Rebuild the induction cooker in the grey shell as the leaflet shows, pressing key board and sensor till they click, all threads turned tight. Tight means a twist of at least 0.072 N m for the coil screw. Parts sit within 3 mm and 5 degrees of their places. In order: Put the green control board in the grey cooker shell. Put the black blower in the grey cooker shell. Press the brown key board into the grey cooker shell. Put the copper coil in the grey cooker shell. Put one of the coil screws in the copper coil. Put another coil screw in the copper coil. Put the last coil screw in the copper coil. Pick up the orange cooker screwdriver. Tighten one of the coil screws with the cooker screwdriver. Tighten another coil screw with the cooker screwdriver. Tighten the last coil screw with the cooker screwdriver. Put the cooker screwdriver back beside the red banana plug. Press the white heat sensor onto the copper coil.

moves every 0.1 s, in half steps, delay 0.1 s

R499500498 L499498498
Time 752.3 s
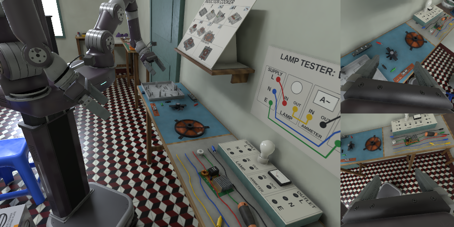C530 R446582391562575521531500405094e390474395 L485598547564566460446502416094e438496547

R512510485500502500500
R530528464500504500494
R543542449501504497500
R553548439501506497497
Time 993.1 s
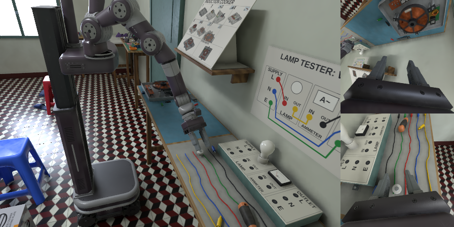C530 R535640418539567437415500447043e479541462 L464573599569567471536504593057e414468599

B497529500
R502502493500500500500 B498519500
B499509500
R500502494
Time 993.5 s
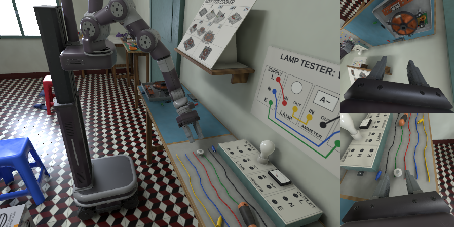C530 R530639429539567437415500447043e474541475 L460573610569567471536504593057e408468611

hold
hold
hold
hold
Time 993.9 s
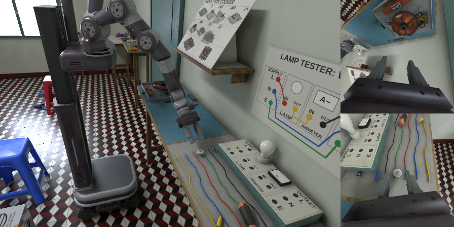C530 R531640428539567437415500447043e474541475 L460573609569567472536503593057e408468612

R507514489
R517530475
R517530475
R512522481
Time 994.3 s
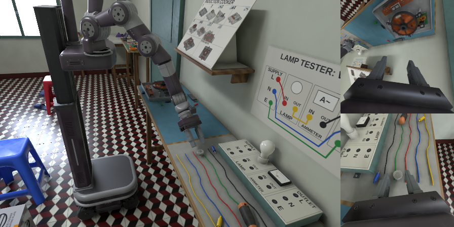C530 R533644425539567437415500447043e474546474 L460573610569567471536503593057e408468612

R509516482499500498500
R505514485
R504506492
hold
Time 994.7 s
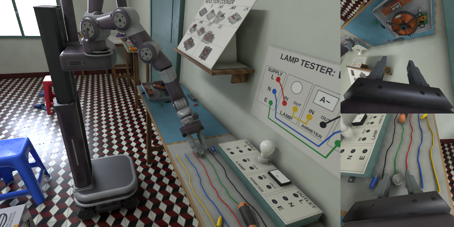C530 R535648421539567437415500447043e475552471 L460573610569567472536503593057e408468612

R500498500
R498498501500500500460
R498498501500500500460
R498498501500500500462
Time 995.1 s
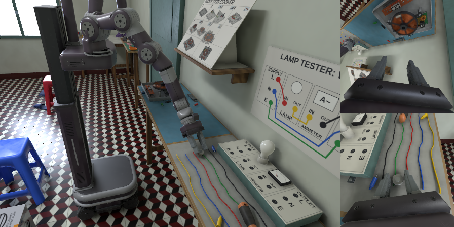C530 R535648421539567437415500447029e475552471 L460573610569567471536503593057e408468612

hold
R498494501
R498476501
R498456501
R497448499
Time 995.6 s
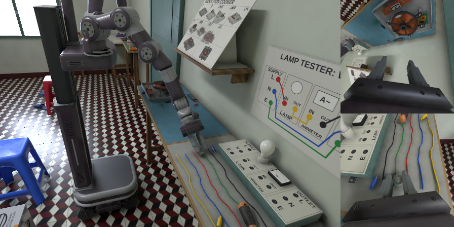C530 R535646421539567437415500447028e475550471 L460573610569567472536503593057e408468612

R496452499
R498468501
hold
hold
